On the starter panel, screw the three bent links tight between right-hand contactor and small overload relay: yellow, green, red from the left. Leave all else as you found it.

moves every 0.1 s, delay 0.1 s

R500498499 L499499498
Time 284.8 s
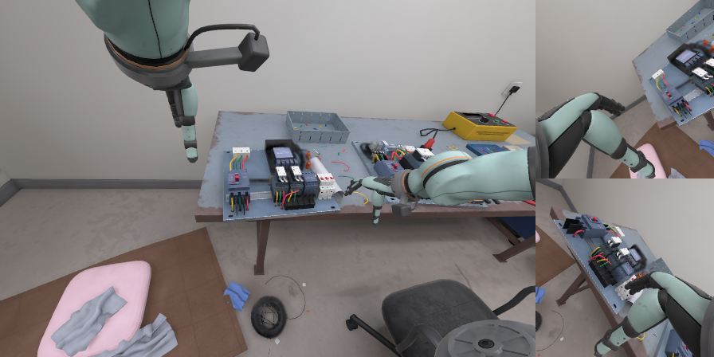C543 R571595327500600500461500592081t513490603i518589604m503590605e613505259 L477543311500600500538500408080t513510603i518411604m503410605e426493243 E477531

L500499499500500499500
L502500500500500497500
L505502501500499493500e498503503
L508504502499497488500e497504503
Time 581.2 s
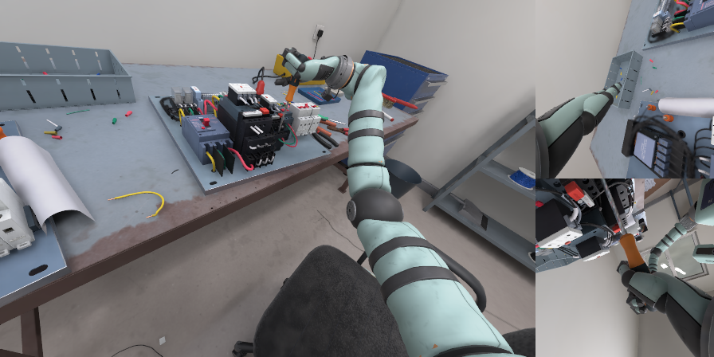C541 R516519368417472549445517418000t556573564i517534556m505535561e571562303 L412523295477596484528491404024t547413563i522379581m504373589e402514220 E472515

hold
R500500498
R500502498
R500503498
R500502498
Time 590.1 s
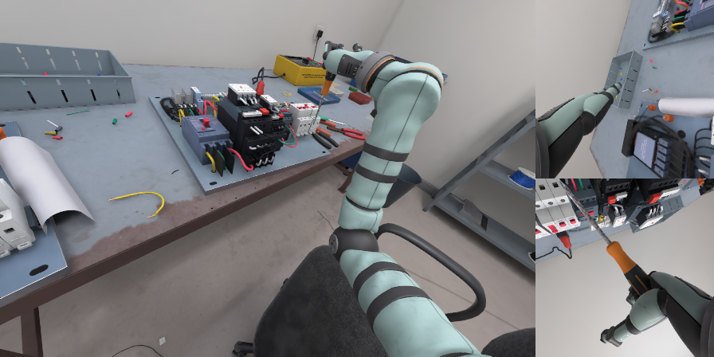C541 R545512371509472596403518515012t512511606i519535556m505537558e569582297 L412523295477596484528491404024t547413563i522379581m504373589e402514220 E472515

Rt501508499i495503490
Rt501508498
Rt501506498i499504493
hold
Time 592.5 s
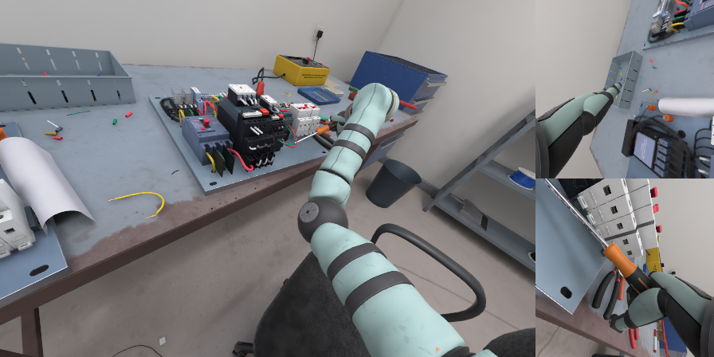C541 R576570385539590521464494593000t513524604i514533553m504537557e545571299 L412523295477596484528491404024t547413563i522379581m504373589e402514220 E472515

R486509486493506506500
R491505491495504504500
hold
hold
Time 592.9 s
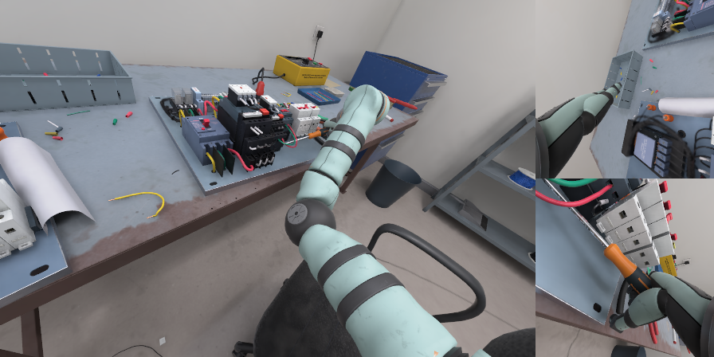C541 R572574380534593511470500596000t513524604i514533553m504537557e541570298 L412523295478596484528491404024t547413563i522379581m504373589e402514220 E472515

hold
Ri500496504m500498506
Ri500496506m500501511
Ri501497507m500504513
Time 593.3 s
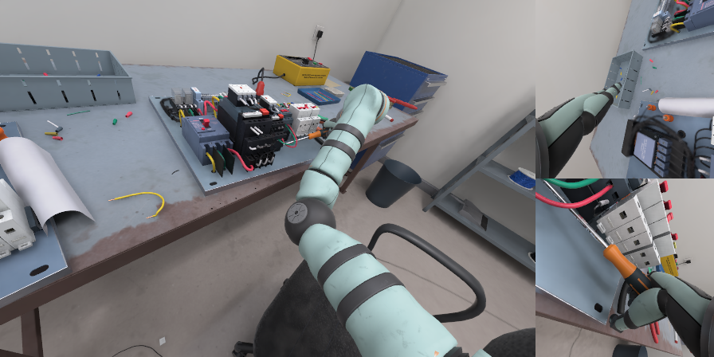C541 R571574380534593510470500596000t513524604i514529557m504535562e541570298 L412523295478596484528491404024t547413563i522379581m504373589e402514220 E472515

Rt500501500i501499509m500506514
Ri501499509m500502510
Ri500498507m500498507
Ri499497505m500496505
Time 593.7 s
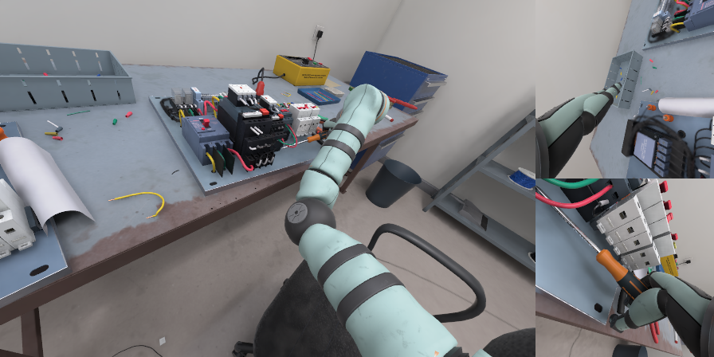C541 R571574380534593510470500595000t513524604i515528567m505539577e541570298 L412523295478596484528491404024t547413563i522379581m504373589e402514220 E472515

Ri498496504m500496505
Ri498496503m500498506
Ri498496503m500500507
Ri499497504m500500506
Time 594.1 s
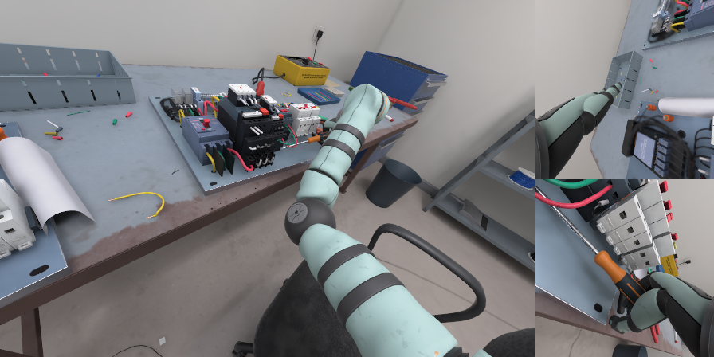C541 R572574380534593510470500595000t512521605i513524570m505536584e541570298 L412523295478596484528491404024t547413563i522379581m504373589e402514220 E472515

Rt501503500i500498506
Ri501500508m500500501
Ri501500508m500497503
Ri501502509m500497502
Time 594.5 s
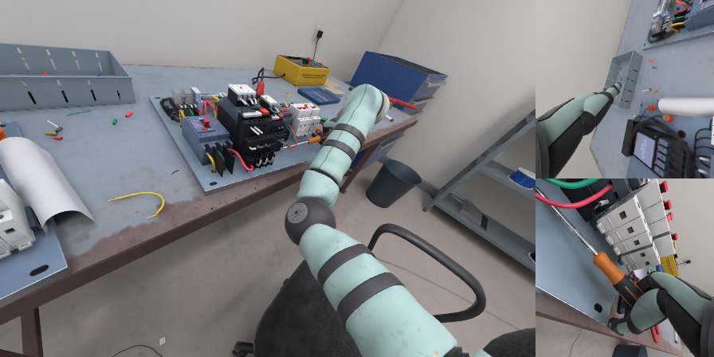C541 R571574380534593510470500595000t512519605i514523576m504535589e541570298 L412523295478596484528491404024t547413563i522379581m504373589e402514220 E472515

Ri502503509
Ri502504509
Ri501504508
Ri500503506
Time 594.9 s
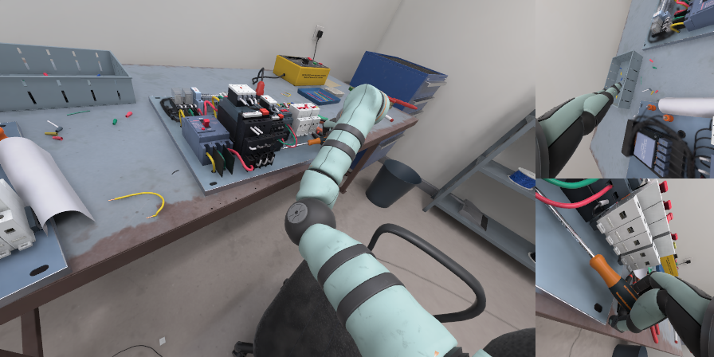C541 R572574380534593510470500595000t513523605i515527587m504533590e541570298 L412523295478596484528491404024t547413563i522379581m504373589e402514220 E472515

Ri500501505
Ri499498503
Ri499497501
Ri500497501
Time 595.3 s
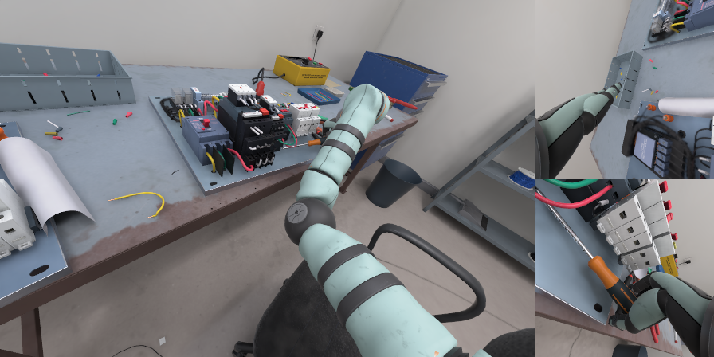C541 R571574380534593510470500595000t512522605i515528593m504533590e541570298 L412523295478596484528491404024t547413563i522379581m504373589e402514220 E472515

Rt501504499i501500503
Rt501507498i501503505
Rt501506498i501508507
Rt500503499i502511508
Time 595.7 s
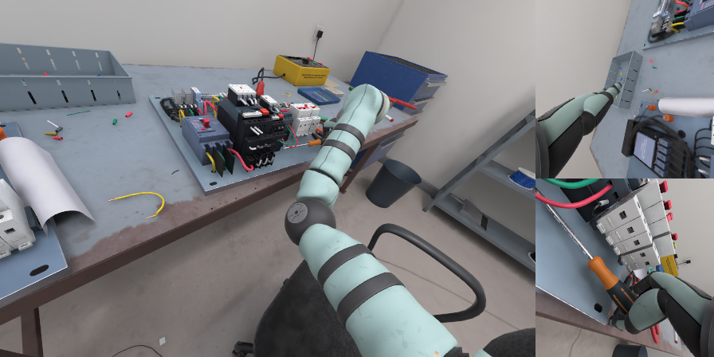C541 R571574380534593510470500595000t513523604i516530597m504533590e541570298 L412523295478596484528491404024t547413563i522379581m504373589e402514220 E472515

Ri502509506m500499501
Ri501504502
hold
Ri500499499m499499499
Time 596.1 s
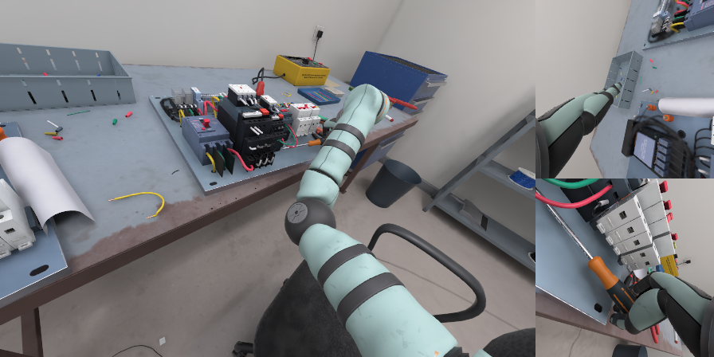C541 R571574380534593510470500595000t513525604i518538602m504532591e541570298 L412523295478596484528491404024t547413563i522379581m504373589e402514220 E472515

Rt500502501i501501501m500502502
Rt500497500i500519503m499523513
Rt500491500i500524503m499538515
Rt500489500i500523502m498543510
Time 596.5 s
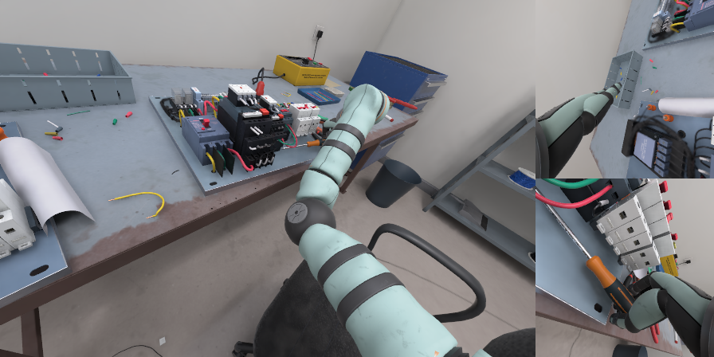C541 R571574380534593510470500595017t513522604i519552605m503552603e541570298 L412523295478596484528491404024t547413563i522379581m504373589e402514220 E472515

Ri499513500m500524503
Rm501502500
Rm501491499
Rm500491499
